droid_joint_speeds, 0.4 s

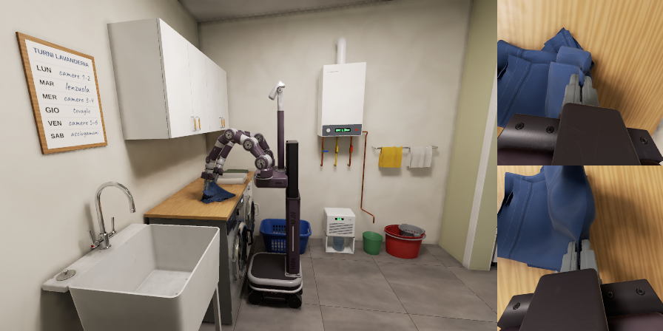R joints -3 27 38 81 64 38 -141, 511 -39 987, 18 56 -81, 98 -5 18, 7. L joints -13 36 17 91 -23 30 119, 524 131 982, 19 16 -97, 98 -6 18, 7. Torso joints 773. Base. Camera -83 1735 1484, 16 -97 -19, -99 -15 -3

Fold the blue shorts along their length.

[0.01, 0.44, -0.15, -0.36, -0.12, 0.06, 0.15, 0.96, 0.03, 0.39, -0.08, -0.39, 0.06, 0.10, -0.13, 0.95, 0.000, 0.000, 0.000, 0.000]
